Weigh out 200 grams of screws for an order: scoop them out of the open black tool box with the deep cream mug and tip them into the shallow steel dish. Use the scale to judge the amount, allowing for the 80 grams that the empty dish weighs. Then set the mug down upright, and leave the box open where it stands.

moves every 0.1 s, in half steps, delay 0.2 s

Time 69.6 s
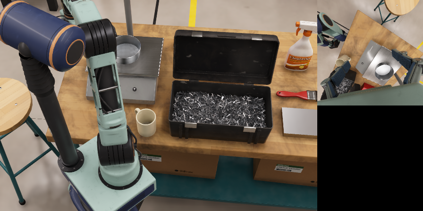C554 R420792524500600500437500577138e454699447

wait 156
Re508500504
hold
R502500499500502500470e513502505
R513502491500506500500
R531506481500512500500
R549510468500520500500
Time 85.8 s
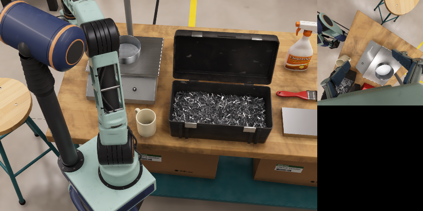C554 R421792523500600499438501579132e456699447

R568514457500528500500e522482448
R578522450501532502500e527482444
R579530449500532500500e522486448
R575538450499532498500e513490456
R574544453497532500500e508492463
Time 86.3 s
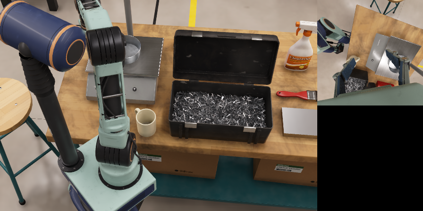C554 R439798512500600500461499592108e461695433

R573552454498530501500e503494473
R567558456500528500500
R565562457499528498500
R566564458499528498500
R563568461499526498500
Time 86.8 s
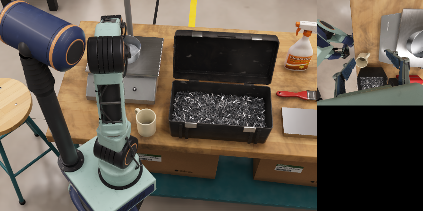C554 R458813499499600500489500599108e463693427

R558570461500524497500
R557574462502524499500
R552570466500522500500
R542556473499516498500
R529536482500510497500
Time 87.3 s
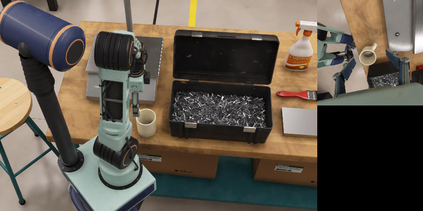C554 R475834487499600500514501599108e469695433

R515518490500506497500
hold
R500500500500500500500
hold
hold
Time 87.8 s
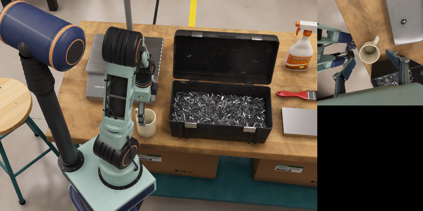C554 R478837486500600500518500598108e472696436

hold
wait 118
R500510500
R500522500
R499538498500498500500
R500548497
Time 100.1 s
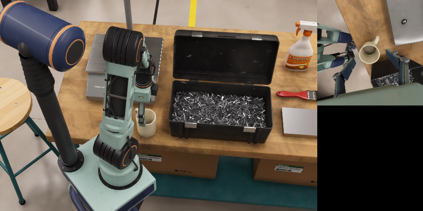C554 R478840486500600500517500598108e473697438

R500554497500498500500
R500554497
R499540498
R499526498502498499500
R499512498
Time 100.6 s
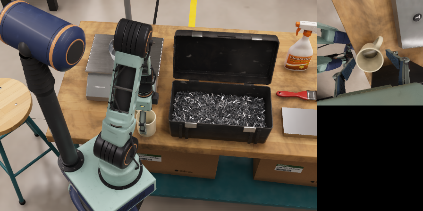C554 R478853485499600500516500599108e478702451

R499504498500500500500
hold
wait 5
R500500500500500500460
R500500500500500500460
R500500500500500500460
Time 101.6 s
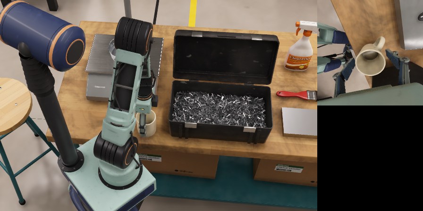C554 R478855485500600500515500599108e478703453

R500500500500500500460
R500500500500500500460
R500500500500500500460
R500500500500500500490
R500500500500500500490
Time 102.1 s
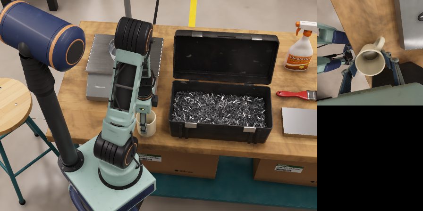C554 R478855485500600500515500599077e478703453

R500500500500500500490
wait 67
R500492500e505496489
R500484500500498500500e505492482
R503488500500484500500e504494485
R500496500500468500500e509500491
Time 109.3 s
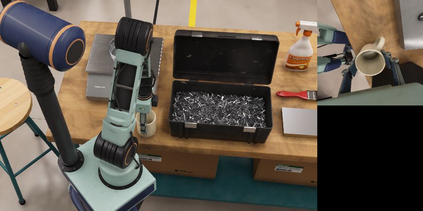C554 R478854485500600500515500599077e478702451

R500498500500452500500
R500496500500442500500
R500498500500436500500
R500498500500434500500
R500498500500434500500
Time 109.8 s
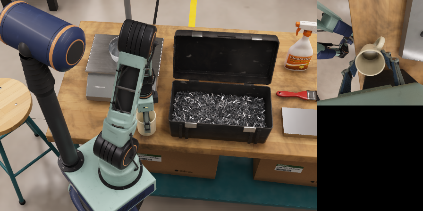C554 R478852485500600500475500597077e481703449

R500498500500436500500
R500500500500436500500
R500500500500436500500
R500498500500436500500e525506494
R500498500500436500500
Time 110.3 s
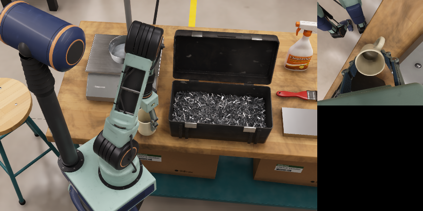C554 R478853485500600500419500558077e486704448

R500498500500438500500
R498498501500436500500
R500498500500436500500
R500500500500434500500
R500500500500434500500
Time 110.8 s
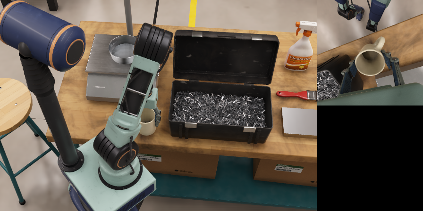C554 R478852485500600500400500506077e492705446

R500498500500434500500e529510492
R499498498500436500500
R500498500500436500500
R500500500500436500500
R500500500500438500500
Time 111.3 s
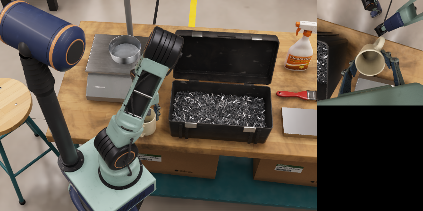C554 R478852485500600500416500446077e499707445

R500506500500448500500
R500512500500462500500
R500510500500478500500
Re510506500
hold
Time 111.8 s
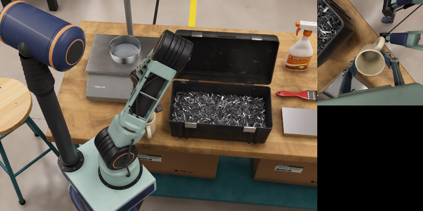C554 R478854485500600500450500413077e504711446

hold
hold
hold
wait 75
R500500500500500500523
hold
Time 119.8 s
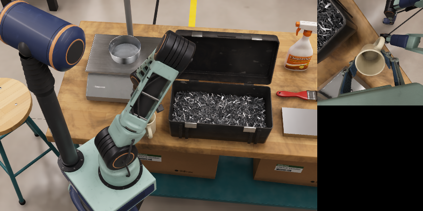C554 R478855485500600500451500413077e505711445

hold
hold
hold
hold
R500500500499498498500
R498498501495498493500
